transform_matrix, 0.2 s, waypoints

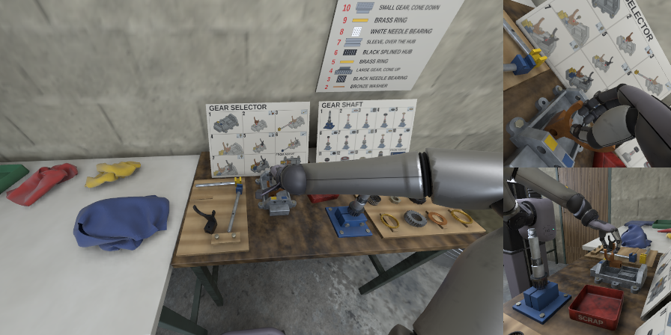R 513 -115 95, 18 -3 -98, 98 5 17, 14, tips 14 29 104, 19 56 104, 3 55 107, -10 64 102. Base. Camera 134 -8 519, 75 -5 -66, -7 -100 0
matrix: -0.047 0.983 0.176 0.513 0.998 0.053 -0.026 -0.115 -0.035 0.175 -0.984 0.095; gripper: 0.014; thumb: 0.014 0.029 0.104; index: 0.019 0.056 0.104; middle: 0.003 0.055 0.107; ring: -0.010 0.064 0.102
base: 0.000 0.000 0.000

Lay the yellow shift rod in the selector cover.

matrix: -0.046 0.983 0.177 0.526 0.998 0.051 -0.027 -0.076 -0.036 0.176 -0.984 0.135; gripper: 0.026; thumb: 0.013 0.021 0.104; index: 0.018 0.059 0.105; middle: 0.004 0.059 0.106; ring: -0.010 0.062 0.102
